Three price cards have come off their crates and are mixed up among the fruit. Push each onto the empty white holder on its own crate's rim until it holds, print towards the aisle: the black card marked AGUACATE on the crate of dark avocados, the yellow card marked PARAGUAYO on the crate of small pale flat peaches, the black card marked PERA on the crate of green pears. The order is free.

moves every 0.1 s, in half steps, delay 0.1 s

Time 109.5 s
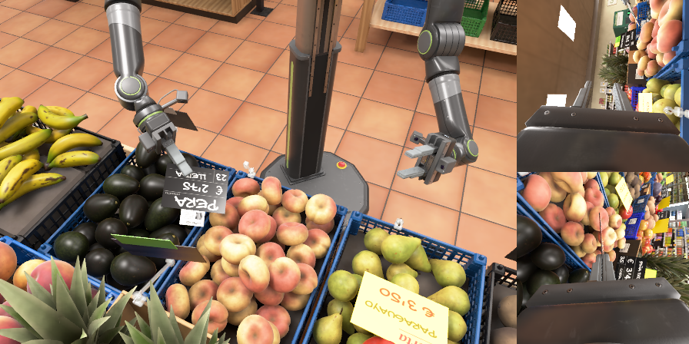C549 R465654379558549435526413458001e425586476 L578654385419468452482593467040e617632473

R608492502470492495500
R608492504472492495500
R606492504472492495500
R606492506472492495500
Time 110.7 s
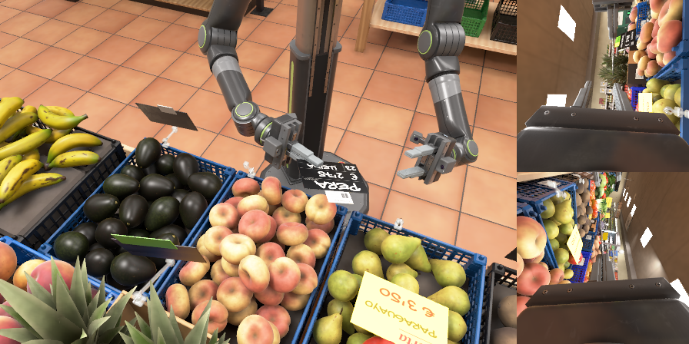C549 R535649380572499431519404521001e471635488 L578654385419468452483593467040e617632473

R598490508482492500500
R582498516488496500500
R564510525494498500500
R553516531
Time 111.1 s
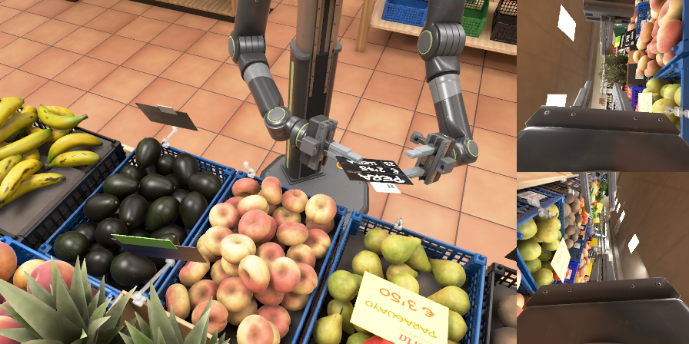C549 R555648383574491434517407532001e490642488 L578654385419468452482593467040e617632473

R545516529
R528510519
hold
R500500502
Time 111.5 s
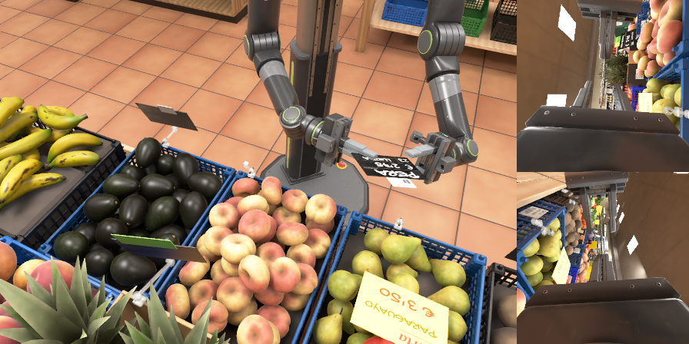C549 R563651387575491434518407533001e501642493 L578654385419468452482593467040e617632473

hold
hold
hold
R500498500500498500500 L502498502498500500474
L502498502498500502460
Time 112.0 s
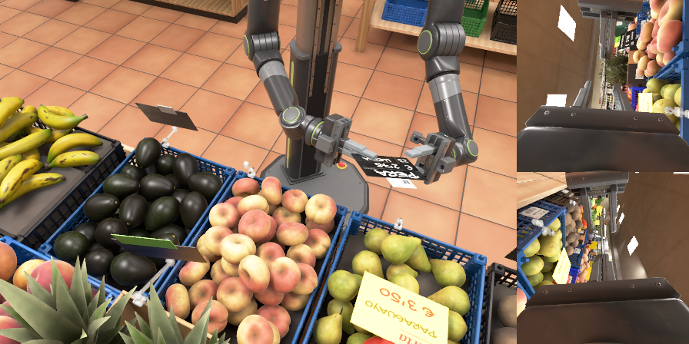C549 R563651387575491434518407533001e501642493 L578654385419468452482593467040e617632473

R500498500
L500496502500500500500
hold
hold
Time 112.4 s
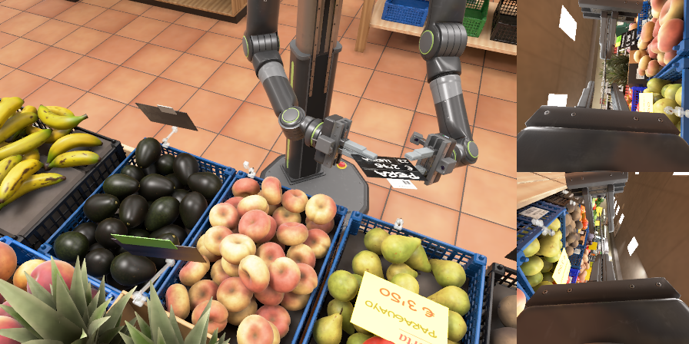C549 R563651387575491435517407533001e500643492 L578654385419467452482593467023e617632472

L500498504
R500500502502500500525
hold
hold
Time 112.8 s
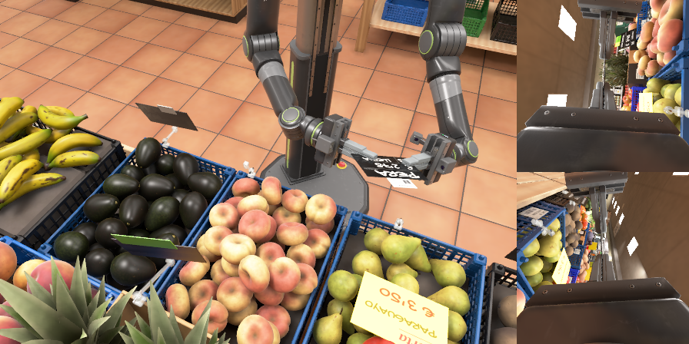C549 R563651387575491435517407533001e500643492 L578654385419467452482593467001e617632473

hold
hold
hold
R500496502498498502500 L500496504
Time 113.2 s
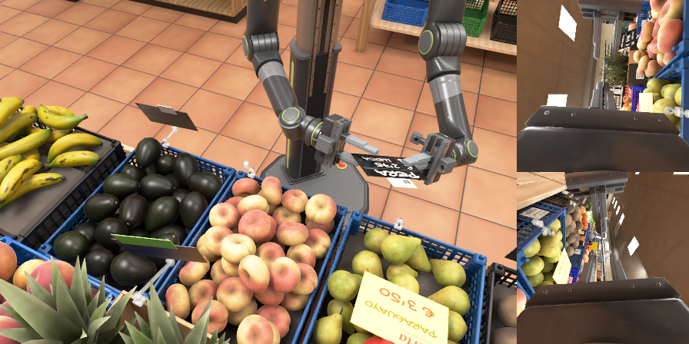C549 R563651387575491435517407532026e500643492 L578654385419467452482593467001e617632473

R496490500496486504500 L498488504494506494500
R490484500496472504500 L494480504488514488500
R488482500494466506500 L492478502486516486500
R490480500492466508500 L492480504486516486500
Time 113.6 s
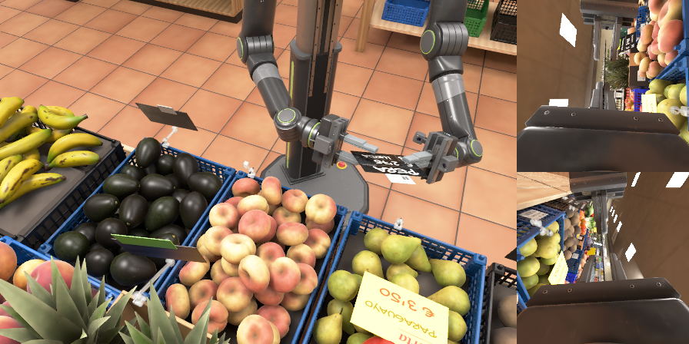C549 R562650387582492444516408536026e494642487 L578651385415468457484592463001e618631471

R490480502492466508500 L496478506484518486500
R492482504494466510500 L498476508484518486500
R494482504492466512500 L500480508486518486500
R494482506492468512500 L500482508488518486500
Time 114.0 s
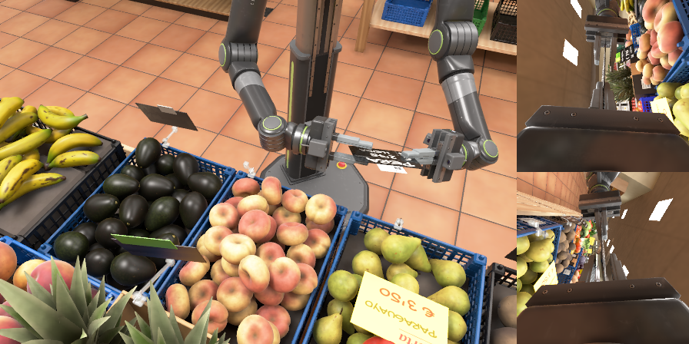C549 R559646386594495467511411544026e484641474 L576647385408474472489589455001e620627465

R494484508492468512500 L502480508488516486500
R496486508492468514500 L502480510488516486500
R496484508492468516500 L504482510488518486500
R498484508492470516500 L506482508488518486500
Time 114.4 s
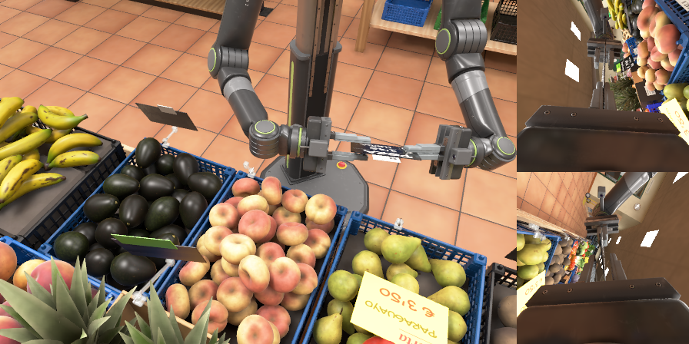C549 R558643387600504491508415552026e479638462 L576644386402483486492585448001e623624461

R498486510492470516500 L508482508488518486500
R500488510492470518500 L510484510488518486500
R500488512492470520500 L510484510488518486500
R502488512494472518500 L510484510490516486500
